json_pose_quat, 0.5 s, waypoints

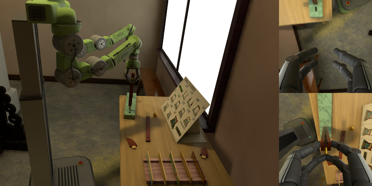R 483 -12 266, -2 -6 -100, 94 -34 1, 16, tips 18 -15 146, 18 17 146, -18 5 141, -18 -5 141. L 583 423 268, 0 0 -100, -93 36 0, 37, tips 18 27 146, 18 -27 147, -18 -27 147, -18 27 147. Base. Camera 37 -1317 842, 33 84 -43, 94 -32 8
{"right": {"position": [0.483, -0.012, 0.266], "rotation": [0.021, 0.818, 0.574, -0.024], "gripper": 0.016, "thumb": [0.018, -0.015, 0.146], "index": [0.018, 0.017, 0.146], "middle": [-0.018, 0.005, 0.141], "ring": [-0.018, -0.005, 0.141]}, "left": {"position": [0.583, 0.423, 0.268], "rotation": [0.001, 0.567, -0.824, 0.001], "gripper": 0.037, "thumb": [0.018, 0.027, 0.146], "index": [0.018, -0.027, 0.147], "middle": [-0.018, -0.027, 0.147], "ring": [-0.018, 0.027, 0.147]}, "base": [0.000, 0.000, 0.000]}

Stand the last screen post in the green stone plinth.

{"right": {"position": [0.485, -0.011, 0.262], "rotation": [0.031, 0.818, 0.574, -0.035], "gripper": 0.001, "thumb": [0.018, 0.018, 0.126], "index": [0.018, -0.030, 0.113], "middle": [-0.018, -0.028, 0.117], "ring": [-0.018, 0.028, 0.117]}, "left": {"gripper": 0.038, "thumb": [0.018, 0.027, 0.147]}}
